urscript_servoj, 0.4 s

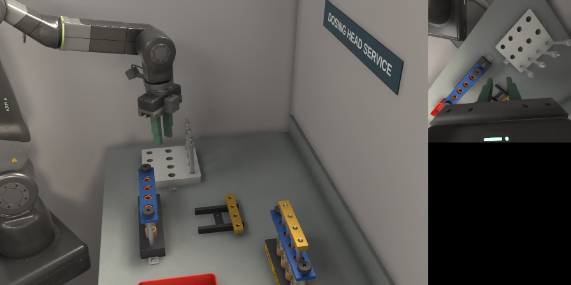R joints 21 10 93 0 77 55, 382 -191 182, 0 0 -100, 97 25 0, 30. Torso joints 383. Camera -255 -1082 809, 58 64 -51, 73 -68 -2
servoj([0.3600, 0.1808, 1.6168, -0.0003, 1.3431, 0.9564])
rq_move(187)
set_torso([0.383])

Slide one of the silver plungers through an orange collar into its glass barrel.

servoj([0.3234, 0.2409, 1.5406, 0.0001, 1.3605, 0.1435])
